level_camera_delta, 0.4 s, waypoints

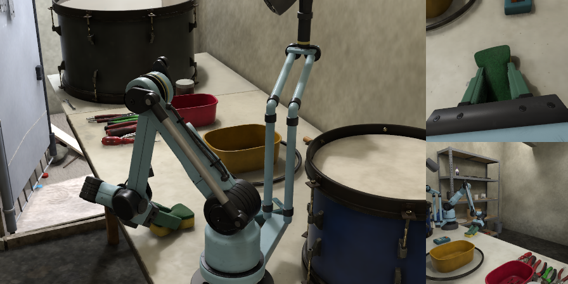R -107 737 1203, 69 58 43, 52 1 -85, 38. Camera 1561, 0 41 91, 100 1 0

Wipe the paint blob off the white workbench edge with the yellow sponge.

R502492510499499500498
